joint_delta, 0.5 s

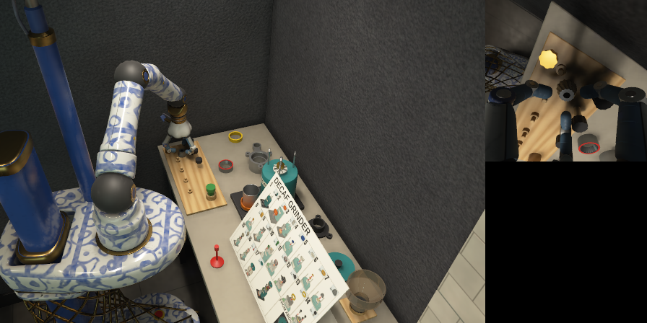R joints -85 54 -14 86 17 42 47, 195 514 837, 0 0 -100, 96 29 0, 46, tips 0 -31 133, 27 16 133, -27 15 133. Torso joints 576. Base. Camera 330 -799 1957, 6 74 -67, 100 -6 2

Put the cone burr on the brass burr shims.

R508537510488505474496499t500500500i500500500m499500500 B500500500
